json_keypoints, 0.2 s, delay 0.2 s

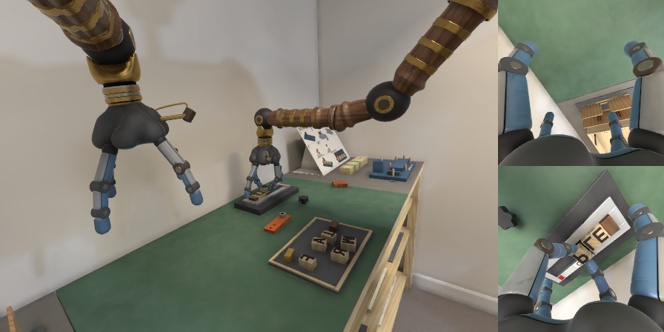R 786 -363 67, 8 -1 -100, 97 -22 8, 30, tips 0 -24 178, 115 0 177, 0 26 178, -116 0 177. L 760 193 249, 4 -8 -100, -98 -18 -2, 195, tips 0 110 179, 110 0 179, 0 -110 179, -110 0 179. Base. Camera 343 473 401, 51 -83 -25, -86 -50 -10
{"right": {"points": [776.4, -361.8, 186.7, 762.0, -357.9, 65.0, 810.7, -368.8, 69.2], "thumb": [0.0, -23.8, 177.8], "index": [115.5, 0.0, 176.8], "middle": [0.3, 25.9, 177.5], "ring": [-115.7, 0.0, 177.2]}, "left": {"points": [755.1, 202.3, 368.2, 653.8, 173.2, 246.3, 865.5, 212.4, 251.2], "thumb": [0.0, 109.8, 178.8], "index": [109.8, 0.0, 178.8], "middle": [0.0, -109.8, 178.8], "ring": [-109.8, 0.0, 178.8]}, "base": [0.0, 0.0, 0.000]}

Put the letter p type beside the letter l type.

{"right": {"points": [775.7, -361.3, 185.0, 769.1, -359.5, 63.9, 803.3, -367.2, 67.0], "thumb": [0.0, -11.3, 171.0], "index": [116.3, 0.0, 176.7], "middle": [0.2, 6.1, 166.8], "ring": [-116.1, 0.0, 176.7]}, "left": {"points": [755.6, 202.4, 367.9, 654.3, 173.2, 245.9, 866.0, 212.5, 250.8]}, "base": [0.1, -0.2, 0.000]}
